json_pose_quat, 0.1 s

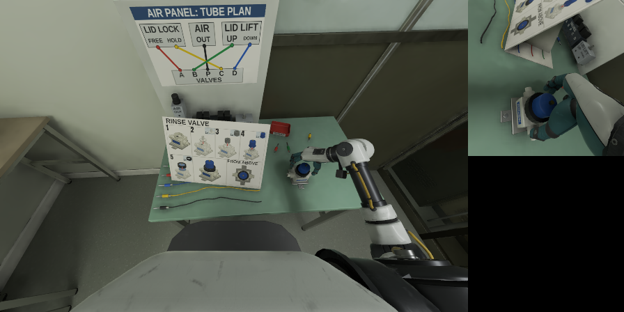R 412 -310 923, 1 2 -100, 51 86 2, 81, tips 15 -3 124, 24 93 126, 6 94 125, -10 40 66, -21 39 59. Base. Camera 64 -4 1533, 56 0 -83, 0 -100 0
{"arm": {"position": [0.412, -0.310, 0.923], "rotation": [0.000, -0.266, -0.964, -0.011], "gripper": 0.081, "thumb": [0.015, -0.003, 0.124], "index": [0.024, 0.093, 0.126], "middle": [0.006, 0.094, 0.125], "ring": [-0.010, 0.040, 0.066], "little": [-0.021, 0.039, 0.059]}, "base": [0.000, 0.000, 0.000]}

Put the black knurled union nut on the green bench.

{"arm": {"position": [0.404, -0.310, 0.923], "rotation": [0.000, -0.265, -0.964, 0.002], "gripper": 0.079, "thumb": [0.015, -0.001, 0.125], "index": [0.024, 0.093, 0.125], "middle": [0.006, 0.095, 0.125], "ring": [-0.010, 0.041, 0.066], "little": [-0.022, 0.039, 0.059]}}
